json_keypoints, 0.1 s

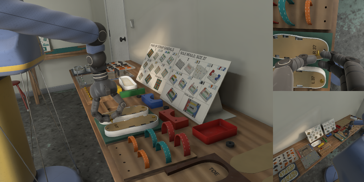R 583 -487 56, 8 -4 -100, -96 -26 -7, 6, tips 0 -17 159, 15 14 161, -15 9 159. Base. Camera 672 -1405 474, 3 95 -32, 99 -7 -9
{"arm": {"points": [573.6, -482.9, 175.4, 595.8, -483.7, 56.8, 571.0, -490.5, 54.9], "thumb": [0.0, -16.7, 158.8], "index": [15.2, 13.8, 160.7], "middle": [-15.2, 9.5, 159.2]}, "base": [0.0, 0.0, 0.000]}

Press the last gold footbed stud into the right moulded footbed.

{"arm": {"points": [573.4, -484.0, 175.9, 592.2, -485.8, 57.0, 572.6, -489.5, 55.6], "thumb": [0.0, -13.5, 157.2], "index": [15.2, 9.6, 158.6], "middle": [-15.2, 9.5, 159.0]}}
